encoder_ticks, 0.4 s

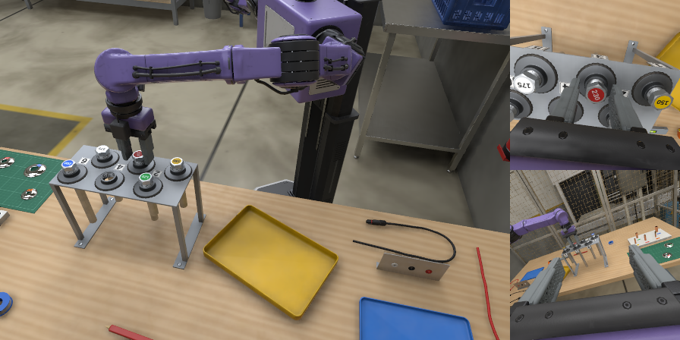R joints 153 112 54 113 125 70 -60, 452 -348 441, 54 84 -7, 82 -55 -18, 94. L joints 119 37 56 71 86 100 -132, 607 278 247, 1 0 -100, -80 60 -1, 43. Torso joints 722. Camera 608 949 780, -30 -67 -68, -92 38 3
3786,3321,2666,3338,3474,2843,1360,94,3399,2469,2684,2860,3024,3184,551,43,722

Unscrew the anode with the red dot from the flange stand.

3786,3320,2664,3337,3475,2843,1359,94,3399,2468,2683,2859,3024,3184,541,3,722
